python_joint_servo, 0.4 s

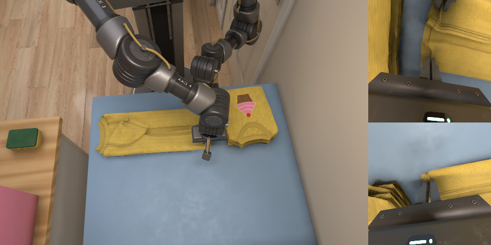R joints 76 -19 -119 44 -64 12 -14, 512 64 777, -8 1 -100, -13 -99 0, 6. L joints 8 11 -49 115 16 -101 27, 391 79 778, 26 -4 -96, -14 -99 0, 2. Torso joints 775. Camera 808 -74 1687, -39 7 -92, 22 98 -1
right.servo_j([1.324, -0.337, -2.084, 0.768, -1.124, 0.214, -0.244])
right.gripper.move(0.006)
left.servo_j([0.137, 0.191, -0.859, 2.007, 0.271, -1.758, 0.475])
left.gripper.move(0.002)
torso.move(0.775)

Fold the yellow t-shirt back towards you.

right.servo_j([1.320, -0.336, -2.086, 0.769, -1.122, 0.211, -0.244])
right.gripper.move(0.001)
left.servo_j([0.133, 0.190, -0.854, 2.003, 0.253, -1.753, 0.487])
left.gripper.move(0.000)
torso.move(0.805)
